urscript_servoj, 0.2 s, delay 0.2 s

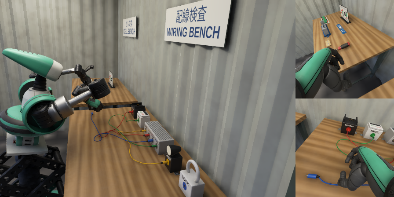R joints 126 6 -103 114 -116 83 -34, 443 128 71, 19 37 -91, 90 -43 1, 14, tips 18 26 106, 18 68 108, 6 43 74, -10 41 66, -22 39 59. L joints 150 85 -118 121 -119 92 -70, 513 406 172, 40 -14 -90, -34 -94 0, 15, tips 17 -26 107, 17 -68 108, 6 -44 74, -10 -40 66, -21 -39 59. Torso joints 175. Base. Camera -32 -1244 625, 54 79 -30, 84 -55 5
servoj([2.1923, 0.1111, -1.8047, 1.9848, -2.0186, 1.4447, -0.5972]) # right
rq_move(217) # right
set_thumb([0.018, 0.026, 0.106]) # right
set_index([0.018, 0.068, 0.108]) # right
set_middle([0.006, 0.043, 0.074]) # right
set_ring([-0.010, 0.041, 0.066]) # right
set_little([-0.022, 0.039, 0.059]) # right
servoj([2.6164, 1.4762, -2.0657, 2.1167, -2.0752, 1.6090, -1.2233]) # left
rq_move(215) # left
set_thumb([0.017, -0.026, 0.107]) # left
set_index([0.017, -0.068, 0.108]) # left
set_middle([0.006, -0.044, 0.074]) # left
set_ring([-0.010, -0.040, 0.066]) # left
set_little([-0.021, -0.039, 0.059]) # left
set_torso([0.175])
set_base([0.000, 0.000, 0.0000])

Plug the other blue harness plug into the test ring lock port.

servoj([2.0636, -0.0458, -1.7874, 1.8253, -2.1444, 1.3468, -0.7366]) # right
rq_move(216) # right
set_index([0.017, 0.068, 0.108]) # right
set_middle([0.006, 0.044, 0.073]) # right
set_little([-0.021, 0.040, 0.059]) # right
servoj([2.6145, 1.4760, -2.0681, 2.1173, -2.0763, 1.6063, -1.2214]) # left
rq_move(214) # left
set_middle([0.006, -0.044, 0.073]) # left
set_torso([0.176])
set_base([0.000, 0.000, 0.0001])
